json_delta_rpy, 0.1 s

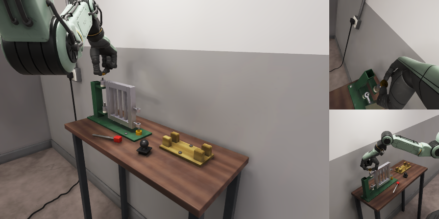R 552 437 917, 0 0 -100, 90 43 0, 9, tips 22 35 129, 24 75 131, 8 53 78, -13 51 69. Camera 58 -261 1043, 76 57 -31, 61 -79 2

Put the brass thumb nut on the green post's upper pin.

{"arm": {"position": {"x": 0.0, "y": 0.3, "z": -1.7}, "grip": 0.00}}
